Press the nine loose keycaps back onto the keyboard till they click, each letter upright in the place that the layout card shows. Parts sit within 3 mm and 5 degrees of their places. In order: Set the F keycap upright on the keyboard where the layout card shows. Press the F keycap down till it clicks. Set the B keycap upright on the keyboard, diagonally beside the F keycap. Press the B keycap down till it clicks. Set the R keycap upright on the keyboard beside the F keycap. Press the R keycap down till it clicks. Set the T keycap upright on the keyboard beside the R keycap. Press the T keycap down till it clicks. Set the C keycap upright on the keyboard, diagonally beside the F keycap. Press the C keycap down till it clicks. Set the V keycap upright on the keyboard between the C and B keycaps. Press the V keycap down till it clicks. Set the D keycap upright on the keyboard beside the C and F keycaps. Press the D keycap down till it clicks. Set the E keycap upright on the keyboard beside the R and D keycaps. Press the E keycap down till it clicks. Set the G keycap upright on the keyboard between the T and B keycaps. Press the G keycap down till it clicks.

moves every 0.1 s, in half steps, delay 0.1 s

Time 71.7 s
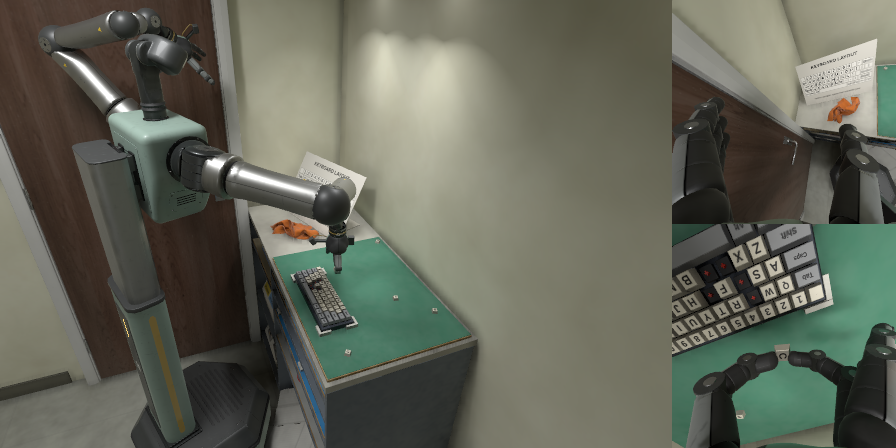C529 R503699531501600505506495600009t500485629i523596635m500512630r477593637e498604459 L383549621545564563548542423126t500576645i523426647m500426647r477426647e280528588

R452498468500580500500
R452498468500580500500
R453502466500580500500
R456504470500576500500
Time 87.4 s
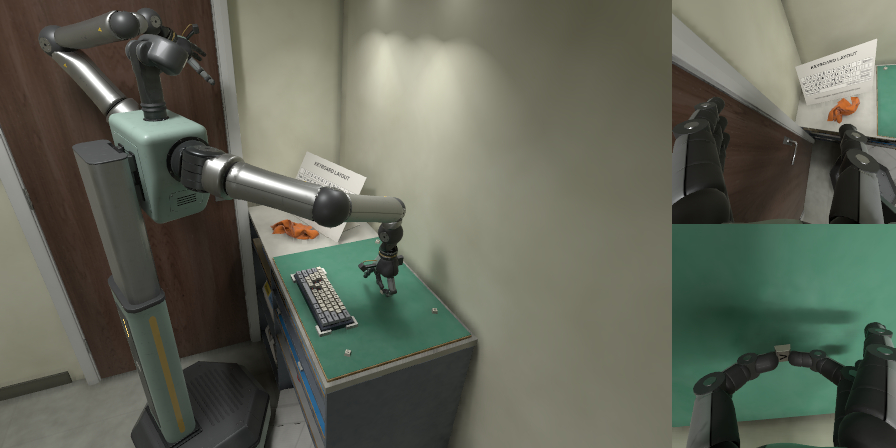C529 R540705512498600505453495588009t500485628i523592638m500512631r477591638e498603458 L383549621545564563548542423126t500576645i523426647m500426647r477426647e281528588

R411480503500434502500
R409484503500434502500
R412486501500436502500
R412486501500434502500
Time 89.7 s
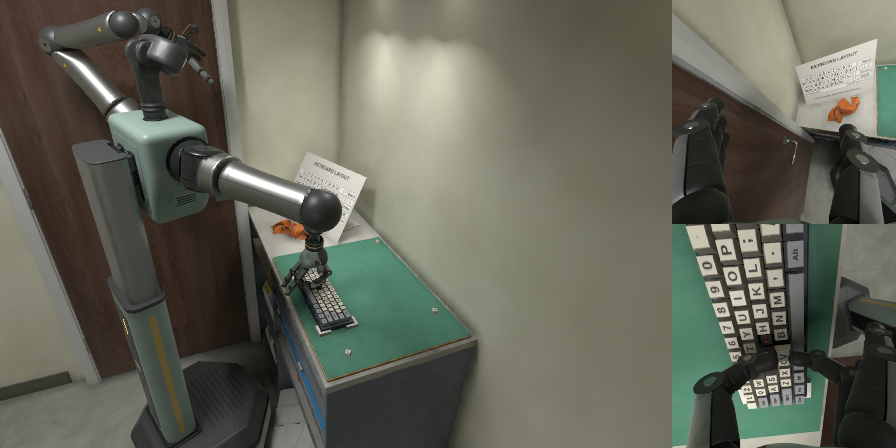C529 R485703513496600498407495464009t500485628i523592638m500512631r477591638e493601448 L383549621545564563548542423126t500576645i523426647m500426647r477426647e280528588

R498512500
R498510500
R498506500500500500500
hold
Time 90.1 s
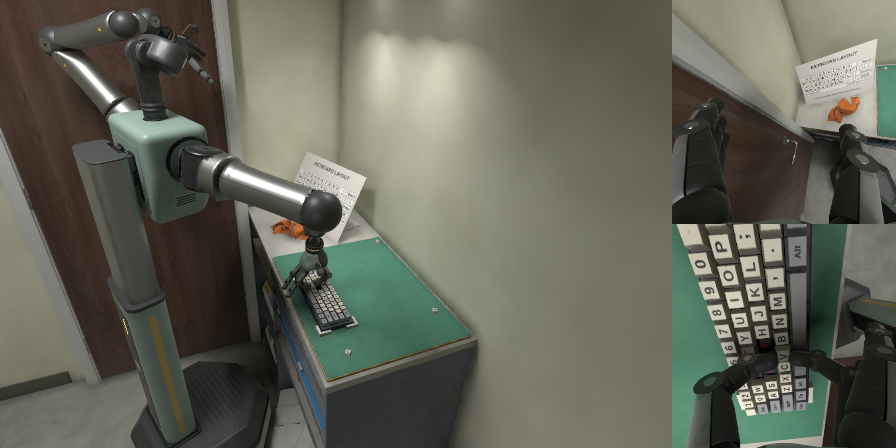C529 R485705513496600498407495464009t500485628i523592638m500512631r477591638e494602449 L383549621545564563548542423126t500576645i523426647m500426647r477426647e280528588

Rt500502500m500498499
Rt500501500m500499500
Rt500499500m500501500
hold
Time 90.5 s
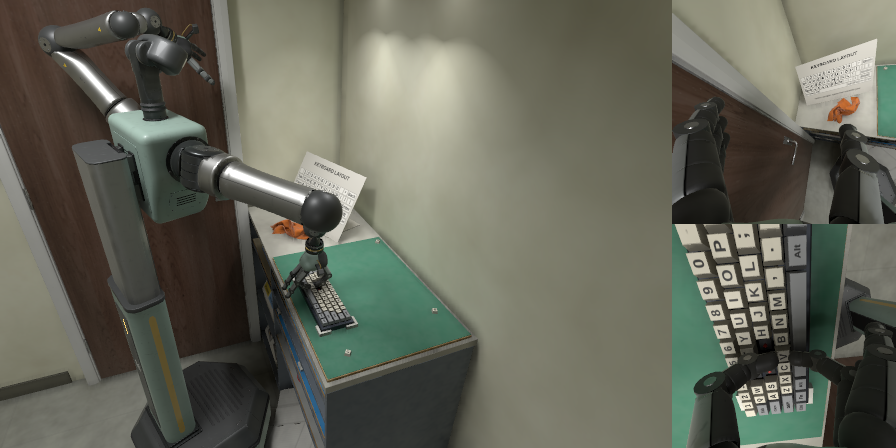C529 R485706513496600498407495464009t500485629i523592638m500512631r477591638e494602449 L383549621545564563548542423126t500576645i523426647m500426647r477426647e281528588

Rt500498500i500501500m500502500r500501500
Rt500499500i500506496m500502500r500506496
Ri500506495r500507495
Ri500504497
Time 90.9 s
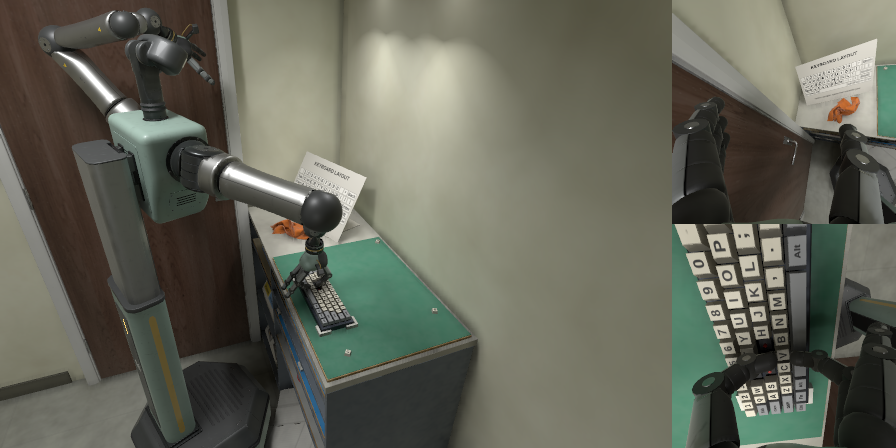C529 R485706513496600498407495464012t500484629i523595636m500514631r477595635e494602449 L383549621545564563548542423126t500576645i523426647m500426647r477426647e281528588

Ri500504497
Rr500504497
R496496500i500504497r500504497
R494492498t500502501i500505495m500498500r500504496
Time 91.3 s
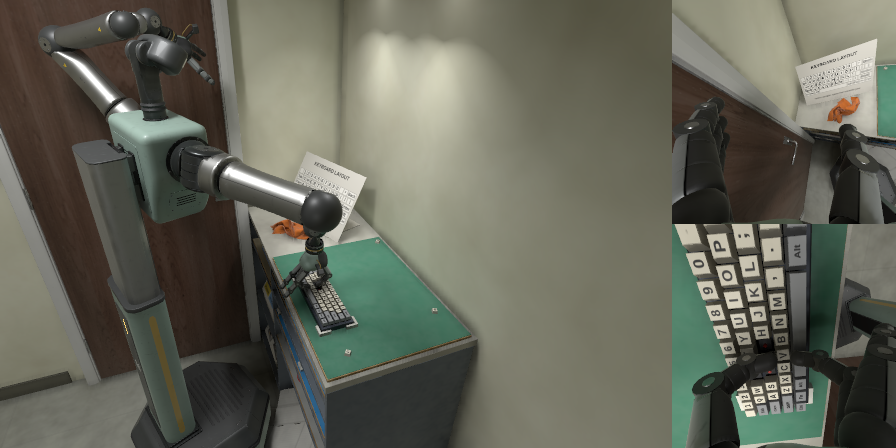C529 R485705513496600498407495464013t500484629i523598633m500514631r477600631e494602449 L383549621545564563548542423126t500576645i523426647m500426647r477426647e281528588

Rt500505501m500495500
Rt500505500m500495500
Rt500505500m500495500
Rt500504500m500495500
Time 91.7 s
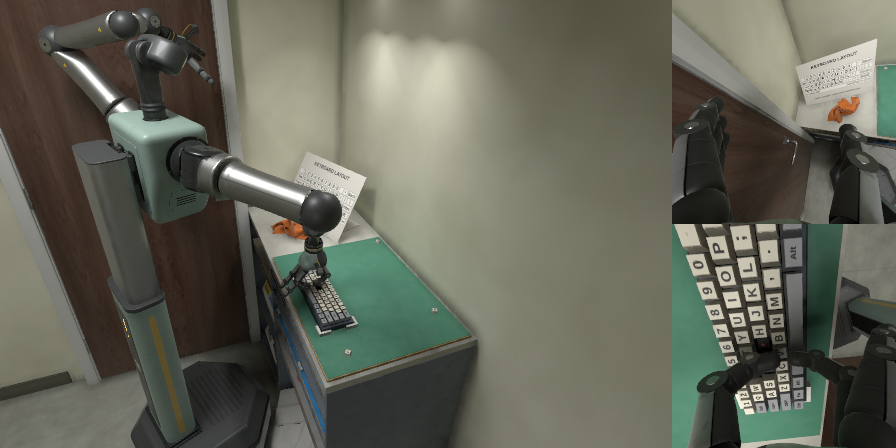C529 R485705513496600498407495464004t500488629i523598633m500510631r477598633e493602449 L383549621545564563548542423126t500576645i523426647m500426647r477426647e281528588

Rt500504500m500495500
Rt500504500m500496500
R498504500t500500499m500499499
R498508500t500502498i500503498m500496497r500503498
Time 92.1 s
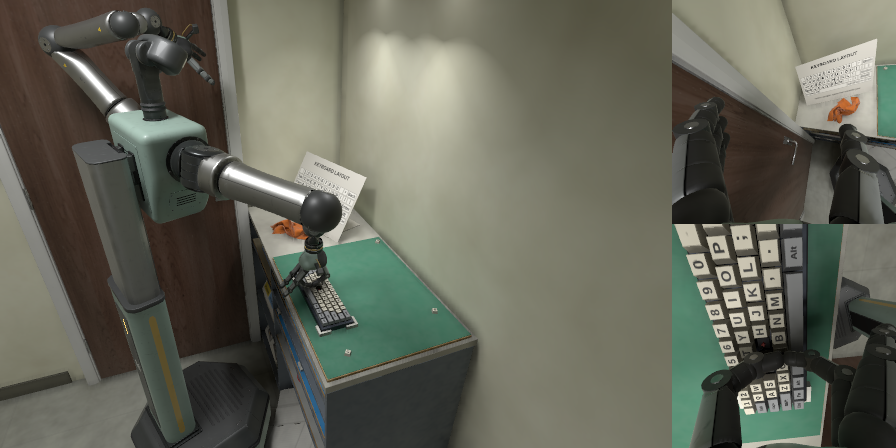C529 R485705513496600498407495464000t500491630i523598633m500506631r477598633e494602449 L383549621545564563548542423126t500576645i523426647m500426647r477426647e281528588

R500512500i500501499r500501499
R498516500i500499500m500496498r500499500
R498520498i500498502r500498502
R498524496i500495504r500495504
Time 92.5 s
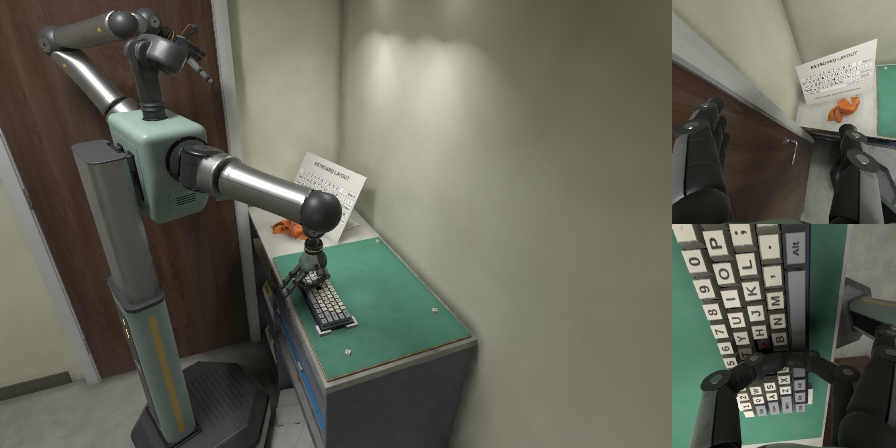C529 R485706513496600499407496464000t500492626i523598633m500506628r477598633e494602449 L382549621545564563548542423126t500576645i523426647m500426647r477426647e281528588

Ri500494505r500494505
Ri500496503r500496503
hold
hold
R498498496
